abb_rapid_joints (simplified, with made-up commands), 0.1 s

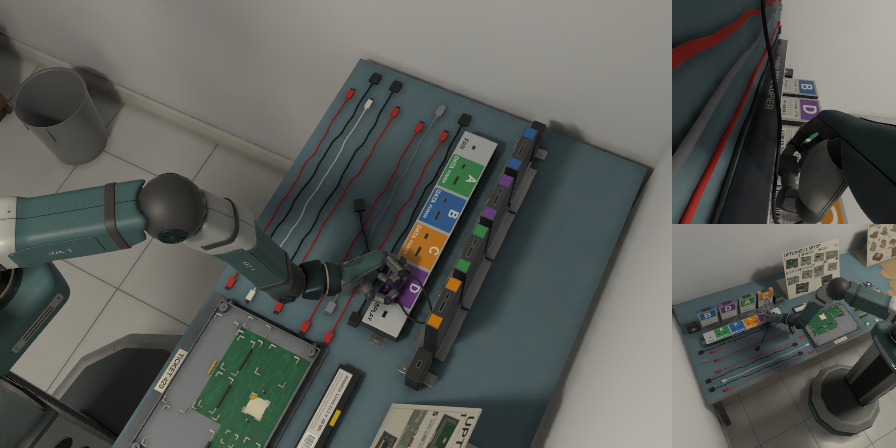R joints 48 81 85 -61 -54, 500 -517 41, 9 -83 -55, 95 -9 29, 5, tips 7 34 105, 18 62 107, 7 45 63. Torso joints 769. Base. Camera 28 -795 1431, 34 30 -89, 55 -83 -7
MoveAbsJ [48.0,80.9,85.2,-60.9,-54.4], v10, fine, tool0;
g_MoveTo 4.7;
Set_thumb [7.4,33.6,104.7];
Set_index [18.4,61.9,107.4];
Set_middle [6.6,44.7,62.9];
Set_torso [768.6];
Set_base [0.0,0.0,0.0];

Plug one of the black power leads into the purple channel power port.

MoveAbsJ [48.0,81.8,84.4,-59.9,-55.3], v80, fine, tool0;
g_MoveTo 0.0;
Set_thumb [20.4,56.6,90.6];
Set_index [24.4,35.9,90.4];
Set_middle [6.6,44.6,62.9];
Set_base [0.1,0.0,0.0];
